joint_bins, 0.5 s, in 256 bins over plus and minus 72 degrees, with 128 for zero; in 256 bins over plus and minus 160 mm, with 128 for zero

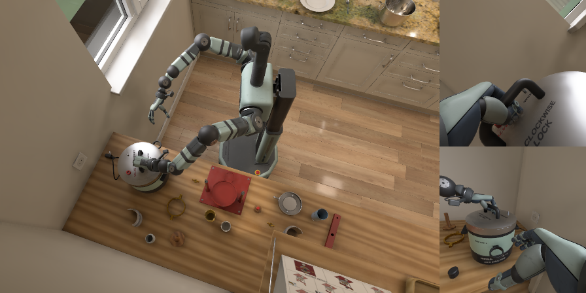R joints 116 4 54 71 0 -21 -9, 570 164 232, -30 62 -73, 85 52 9, 76, tips 13 -5 104, 18 84 105, 4 84 105, -11 84 102. L joints 135 27 -28 79 -46 9 -22, 657 414 228, 51 -16 -84, -84 9 -53, 0, tips 12 -46 98, 17 -34 102, 4 -30 98, -9 -31 98. Torso joints 745. Base. Camera 204 835 1527, 2 -38 -93, -100 -5 0

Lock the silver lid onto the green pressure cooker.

128 128 128 128 128 128 128 242 128 128 128 128 128 128 128 128 128 128 128 128 115 140 134 100 109 107 127 0 128 128 128 128 128 128 128 129 128 128 128 128 128 128 128 128
